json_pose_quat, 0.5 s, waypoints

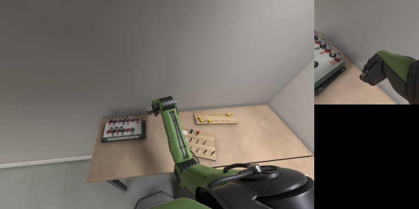R 571 -155 149, 3 0 -100, 100 0 3, 6, tips 15 37 124, 24 58 125, 6 58 125, -10 42 56. Base. Head -17 49. Camera 125 -23 755, 63 -20 -75, -30 -96 0
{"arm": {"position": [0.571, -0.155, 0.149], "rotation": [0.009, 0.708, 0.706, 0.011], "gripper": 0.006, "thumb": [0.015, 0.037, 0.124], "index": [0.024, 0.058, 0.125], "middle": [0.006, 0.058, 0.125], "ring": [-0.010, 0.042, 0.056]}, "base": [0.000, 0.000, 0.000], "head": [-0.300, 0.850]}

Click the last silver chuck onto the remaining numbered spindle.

{"arm": {"rotation": [0.011, 0.710, 0.704, 0.010], "gripper": 0.000, "thumb": [0.016, 0.052, 0.119], "index": [0.022, 0.050, 0.122], "middle": [0.006, 0.049, 0.120]}, "base": [-0.038, -0.004, 0.234], "head": [-0.297, 0.850]}
